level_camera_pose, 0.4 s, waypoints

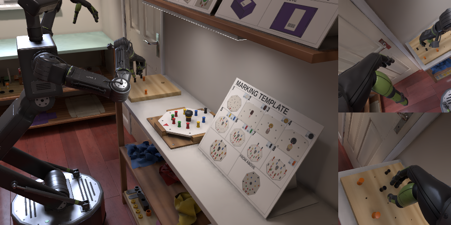R -179 611 1799, 5 100 6, 55 -8 83, 22, tips 15 28 124, 24 65 125, 7 66 125, -10 40 66, -21 39 59. L -447 342 1887, 0 100 0, -92 0 -38, 96, tips 15 12 123, 21 -106 124, 4 -106 125, -13 -107 122, -28 -104 102. Base. Camera 685, 0 42 91, 100 0 0
R455653700505600506555492583022t500500500i500500500m500500500r500500500l500500500 L388586722500600500408500462096t500500500i500500500m500500500r500500500l500500500 B500500500

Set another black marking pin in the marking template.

R452656703505600506555492583022t500500499m500499500
